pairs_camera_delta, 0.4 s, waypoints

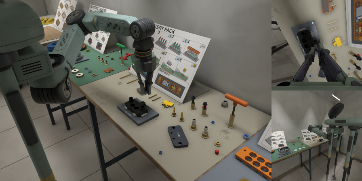R 39 -6 901, 6 86 51, 94 -22 25, 9. Base. Camera 572, -5 -85 -52

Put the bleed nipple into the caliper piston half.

position x=-9 y=+27 z=+29 rotation rx=+0.1 ry=-2.0 rz=-0.6 grip=-3 | base forward=+0 left=+0 turn_left=+0.0
